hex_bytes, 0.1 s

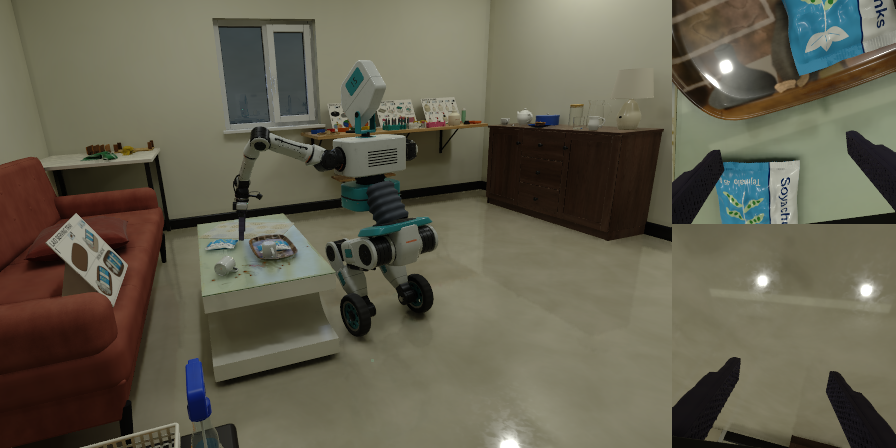R 281 548 2534, 60 80 -5, -15 17 97, 90. L -497 606 1958, -12 99 0, 16 2 -99, 128. Base. Camera 685, -1 28 96, 100 5 0

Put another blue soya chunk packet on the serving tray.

8008008008008008004C06F778182A80376B859000800800800
